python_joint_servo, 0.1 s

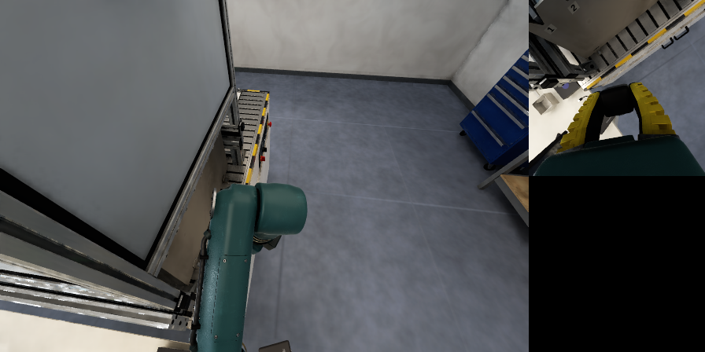R joints -19 -7 90 42 21 -115 -58, 413 157 458, 2 34 -94, 100 -6 0, 41. Torso joints 483. Base. Camera 268 33 934, 56 27 -78, 43 -90 0
arm.servo_j([-0.325, -0.124, 1.564, 0.730, 0.359, -2.009, -1.008])
arm.gripper.move(0.041)
torso.move(0.483)
base.move(0.000, 0.000, 0.000)

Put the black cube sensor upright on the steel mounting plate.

arm.servo_j([-0.327, -0.120, 1.563, 0.727, 0.359, -2.010, -1.007])
arm.gripper.move(0.023)
base.move(0.049, 0.016, 0.000)
